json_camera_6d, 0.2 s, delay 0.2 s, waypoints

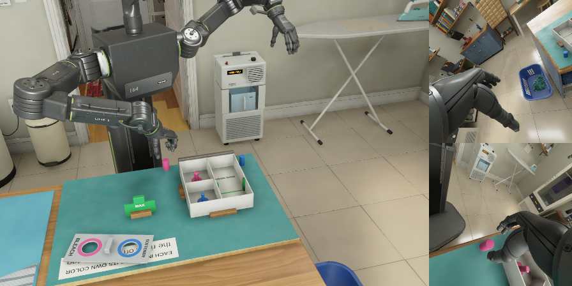R -168 30 1297, 1 86 51, 63 -40 66, 47, tips 13 10 105, 20 69 105, 5 69 105, -8 34 56, -18 33 50. L 248 -352 1429, 2 85 53, -58 -42 70, 81, tips 13 10 103, 18 -89 104, 3 -90 105, -11 -90 102, -24 -88 86. Base. Camera 797, -3 -85 -53
{"right": {"position": [-0.168, 0.030, 1.297], "rotation": [-0.774, -0.319, 0.546, 0.633, -0.398, 0.665], "gripper": 0.047, "thumb": [0.013, 0.010, 0.105], "index": [0.020, 0.069, 0.105], "middle": [0.005, 0.069, 0.105], "ring": [-0.008, 0.034, 0.056], "little": [-0.018, 0.033, 0.050]}, "left": {"position": [0.248, -0.352, 1.429], "rotation": [-0.816, 0.324, -0.479, -0.578, -0.423, 0.698], "gripper": 0.081, "thumb": [0.013, 0.010, 0.103], "index": [0.018, -0.089, 0.104], "middle": [0.003, -0.090, 0.105], "ring": [-0.011, -0.090, 0.102], "little": [-0.024, -0.088, 0.086]}, "base": [0.000, 0.000, 0.000]}

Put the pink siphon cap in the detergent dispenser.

{"right": {"position": [-0.167, 0.059, 1.316], "rotation": [-0.774, -0.319, 0.547, 0.633, -0.398, 0.664], "gripper": 0.019, "thumb": [0.013, 0.025, 0.105], "index": [0.020, 0.054, 0.105], "middle": [0.005, 0.054, 0.105], "ring": [-0.009, 0.033, 0.056], "little": [-0.018, 0.032, 0.050]}, "left": {"position": [0.248, -0.352, 1.429], "rotation": [-0.816, 0.325, -0.478, -0.578, -0.422, 0.698], "gripper": 0.081, "thumb": [0.013, 0.010, 0.103], "index": [0.018, -0.089, 0.104], "middle": [0.003, -0.090, 0.105], "ring": [-0.011, -0.090, 0.102], "little": [-0.024, -0.088, 0.086]}, "base": [0.000, 0.000, 0.001]}
